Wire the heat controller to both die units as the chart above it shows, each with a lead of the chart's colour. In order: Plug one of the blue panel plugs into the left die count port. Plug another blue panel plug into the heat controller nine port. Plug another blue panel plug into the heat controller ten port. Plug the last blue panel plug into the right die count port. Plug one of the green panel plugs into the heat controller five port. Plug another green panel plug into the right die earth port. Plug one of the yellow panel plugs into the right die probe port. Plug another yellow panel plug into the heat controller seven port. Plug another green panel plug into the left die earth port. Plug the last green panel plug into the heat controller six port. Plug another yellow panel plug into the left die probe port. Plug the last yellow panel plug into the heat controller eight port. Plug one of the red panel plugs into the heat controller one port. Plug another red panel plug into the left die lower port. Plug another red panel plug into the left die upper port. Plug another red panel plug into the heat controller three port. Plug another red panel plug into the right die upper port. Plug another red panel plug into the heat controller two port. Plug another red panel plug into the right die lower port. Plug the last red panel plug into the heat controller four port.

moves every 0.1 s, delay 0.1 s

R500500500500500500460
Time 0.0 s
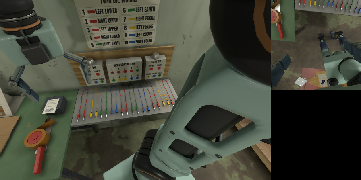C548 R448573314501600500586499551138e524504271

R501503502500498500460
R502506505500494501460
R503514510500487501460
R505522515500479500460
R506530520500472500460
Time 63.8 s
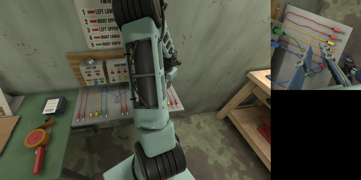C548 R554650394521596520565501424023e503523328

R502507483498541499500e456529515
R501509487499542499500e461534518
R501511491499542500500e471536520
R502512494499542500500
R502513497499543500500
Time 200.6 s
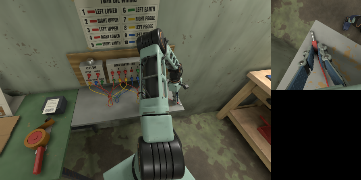C548 R578684389524595482442499418012e516558356

R500499500
R500493500
R500485500500498500500
R500471500500492500500
R499459499500486500500
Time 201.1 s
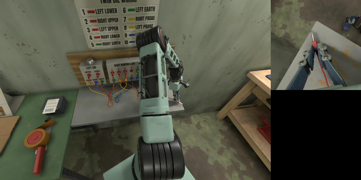C548 R578680389525595483445500417012e516555355

R493450498500480500500
R485447496500475499500e490452465
R478448495500472499500
R473452495499470500500
R470457495499470500500
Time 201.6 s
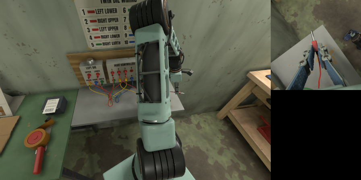C548 R571653387530595497486501401012e511531338

R466460496499469500500
R462465498499468499500
R460471501499467499500
R457477503499467500500
R457483504500467501500
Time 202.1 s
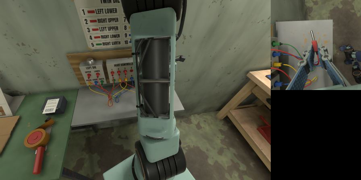C548 R551634386527595513546499411012e509514314

R456491506500467501500
R455497507500467500500
R453500509500467500500
R453500511500468501500
R453500513500468501500
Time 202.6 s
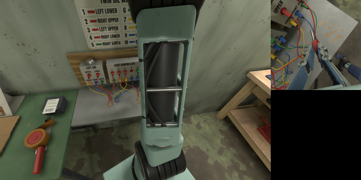C548 R526631390514595526589499455012e510509303

R454501515500468501500
R455504518500469501500
R458508521500473500500
R467513524501480501500
R479515523501488501500
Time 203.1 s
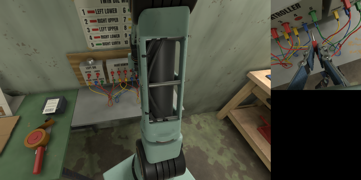C548 R501633399498596529600499509012e510511309

R489512519501494501500
R496508513
R499504506
hold
hold
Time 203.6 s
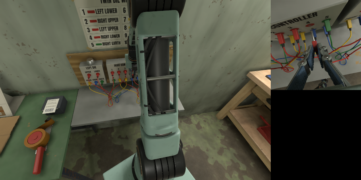C548 R497638406495595529599500517012e509516318

hold
R500500505499500500500
R499501510
R498501511
R498501509
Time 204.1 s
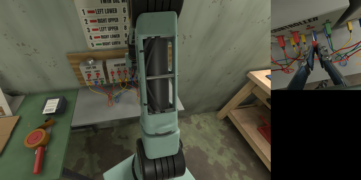C548 R497638409495596528599500517012e509517320

R499500508
R499500510
R499500512
R499500512
R498500514
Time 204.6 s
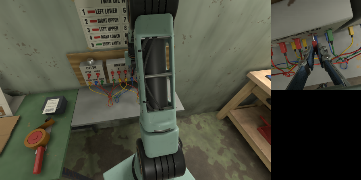C548 R496638414495596528599500517012e508519324

R498500513
R498500516
R498500518
R499500513
R499500509
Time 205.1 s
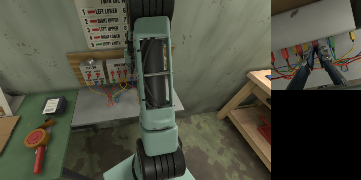C548 R495638418495596527599500517012e508522328

R500500505
R500500500
R501500499
hold
hold
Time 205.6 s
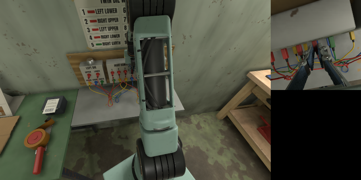C548 R495638417495596528599500517012e508521326

R501500500500500500511
hold
hold
hold
R499497498
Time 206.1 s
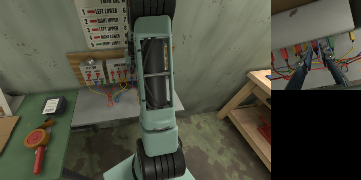C548 R496638417495596528599500517023e508521326

R500493496
R502486490
R503479480
R503480480
R501490489e492494488
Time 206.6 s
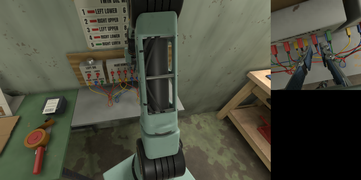C548 R496631411495596529599500517023e509517320

Re484500497
R499502501e482502499
Re482503500
Re482503499
Re481503499
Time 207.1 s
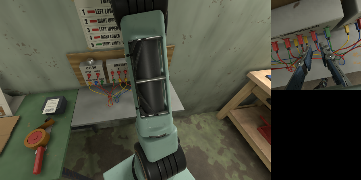C548 R497630410495596529599500517023e502516316

R499501500e480504499
R500498496500500500537e484502495
R502485481e496491479
R504472466
R505468458
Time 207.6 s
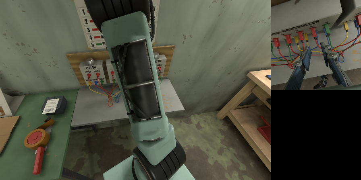C548 R497626404495596529599500517035e495515311

R504470457
R504472457499500499500
R504473455
R504478455
R503483456
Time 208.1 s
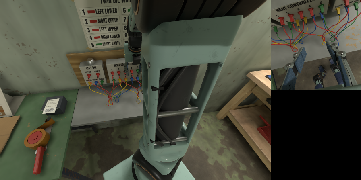C548 R499610381494596529599501517060e512505285

R502490460
R502496469
R501499479e522504485
R501499487e515503491
R500500494
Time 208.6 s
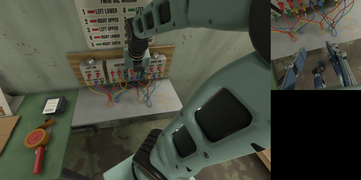C548 R500607364495596529598500517060e533505269

R500500499500500499500
hold
R500500500500500500500
hold
hold
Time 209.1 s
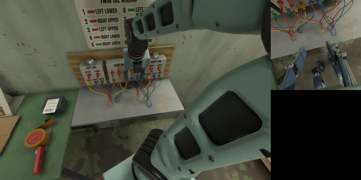C548 R500607363495596529599500517060e534505268

hold
hold
hold
hold
hold
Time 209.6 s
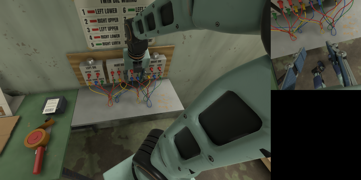C548 R500607363495596529599500517060e534505268

hold
hold
hold
hold
hold
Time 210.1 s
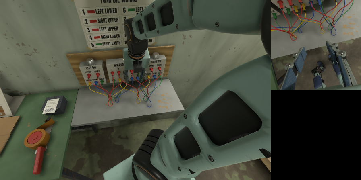C548 R500607363495596529599500517060e534505268

done
